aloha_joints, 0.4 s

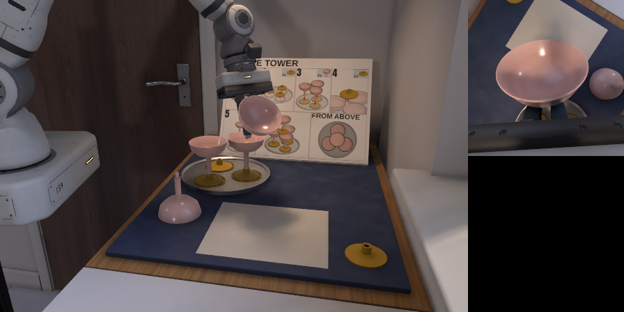R joints -14 25 112 -31 42 -81, 566 49 177, 17 -32 -93, -88 -47 0, 11. Torso joints 553. Camera 582 -761 422, -6 93 -35, 100 6 -2
[-0.250, 0.435, 1.954, -0.546, 0.736, -1.408, 0.10, 0.553]

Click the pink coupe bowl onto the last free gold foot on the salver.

[-0.548, 0.425, 2.076, -0.894, 0.793, -0.977, 0.06, 0.553]
